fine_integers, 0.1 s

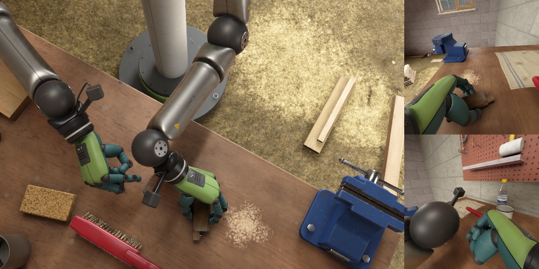R 654 120 984, 6 72 -70, 95 18 26, 0, tips 21 44 80, 18 48 124, 6 44 74, -10 40 66, -22 39 60. L 699 271 900, 50 9 -86, 11 -99 -4, 35, tips 17 -22 124, 23 -72 125, 6 -71 125, -10 -43 56, -22 -42 51. Camera 740 266 1766, -25 -3 -97, -20 98 2
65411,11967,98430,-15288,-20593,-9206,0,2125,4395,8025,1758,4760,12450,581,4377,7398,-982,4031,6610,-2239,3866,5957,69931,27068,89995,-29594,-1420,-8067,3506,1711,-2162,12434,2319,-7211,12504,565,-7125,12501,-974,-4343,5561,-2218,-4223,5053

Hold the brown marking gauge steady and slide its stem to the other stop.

65406,11969,98420,-15303,-20591,-9206,0,2194,4493,8042,1762,4726,12460,579,4377,7389,-984,4031,6600,-2239,3872,5988,70027,27060,89818,-29548,-1745,-8014,3509,1528,-2212,12413,2419,-7311,12504,639,-7239,12498,-982,-4362,5545,-2188,-4225,5051
